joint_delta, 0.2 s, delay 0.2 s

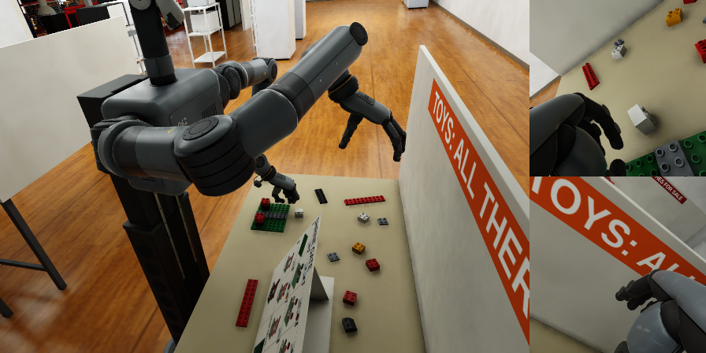R joints 94 42 -63 95 -114 91 -109, 537 51 1238, 0 0 -100, 100 0 0, 96, tips 17 -13 122, 29 106 123, 6 107 125, -18 107 121. L joints 12 87 -103 124 -39 -62 143, 219 330 802, -1 2 -100, -93 -38 0, 3, tips 18 -32 108, 25 -60 109, 6 -44 75, -13 -40 66. Torso joints 766. Base. Camera 590 -631 1606, -36 76 -55, 92 37 -9

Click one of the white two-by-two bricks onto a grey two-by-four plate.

L544398521557730262261523t500516501i502485500m500500500r500500500 B500500500
